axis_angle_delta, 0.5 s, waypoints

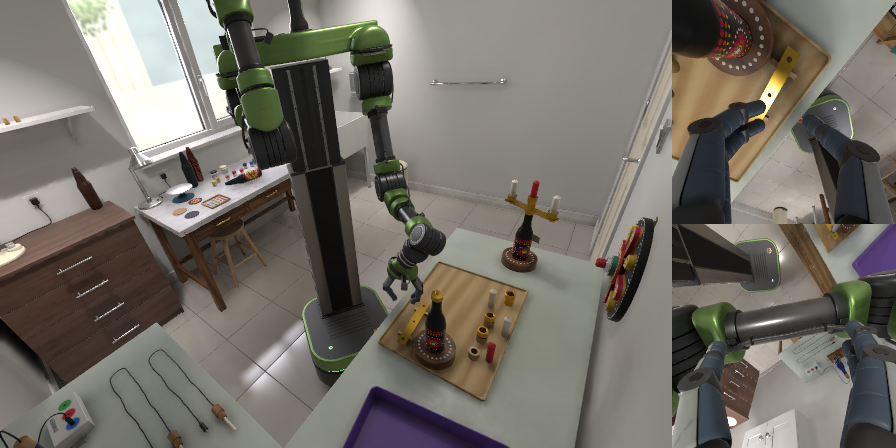R 275 -200 1548, 0 0 -100, 100 0 0, 126, tips 0 -75 146, 12 74 147, -12 74 147. L 554 94 915, 1 1 -100, -47 -88 -2, 40, tips 0 29 145, 12 -28 147, -12 -28 147. Base. Camera 1209 -219 1662, -83 17 -53, 28 95 -13

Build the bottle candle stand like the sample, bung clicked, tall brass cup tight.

right position: 0.0 0.0 0.0
left position: -1.0 5.4 -9.1; rotation: -0.02 0.03 -1.00 21.3; gripper: 4.0; thumb: 0.0 0.0 0.0; index: 0.0 0.1 0.0; middle: 0.0 0.1 0.0
base: 0.0 0.0 0.0
